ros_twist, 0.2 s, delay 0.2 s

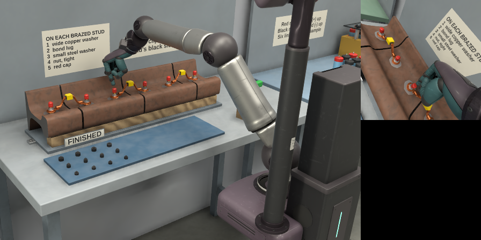R 686 188 951, 0 0 -100, 87 50 0, 0, tips 21 44 81, 18 48 124, 6 44 74, -10 40 66, -22 39 60. Base. Camera -711 1003 1539, 71 -57 -41, -61 -79 4

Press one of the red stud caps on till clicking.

twist: {linear: {x: -0.003, y: -0.003, z: -0.008}, angular: {x: 0.00, y: 0.00, z: 0.00}}
gripper: {position: 0.000}
thumb: {thumb_x: 0.000, thumb_y: 0.000, thumb_z: 0.000}
index: {index_x: 0.000, index_y: 0.000, index_z: 0.000}
middle: {middle_x: 0.000, middle_y: 0.000, middle_z: 0.000}
ring: {ring_x: 0.000, ring_y: 0.000, ring_z: 0.000}
little: {little_x: 0.000, little_y: 0.000, little_z: 0.000}
cmd_vel: {linear: {x: 0.000, y: 0.000}, angular: {z: 0.00}}
